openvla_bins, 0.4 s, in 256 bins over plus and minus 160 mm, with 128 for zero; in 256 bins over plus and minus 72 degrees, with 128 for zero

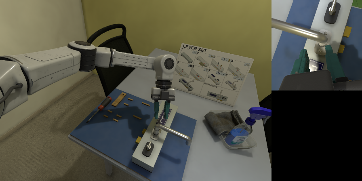R 111 110 655, -5 99 11, -100 -5 -4, 33. Base. Camera 1415, 6 -76 -65

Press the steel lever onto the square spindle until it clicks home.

122 130 110 160 83 102 89 128 128 128
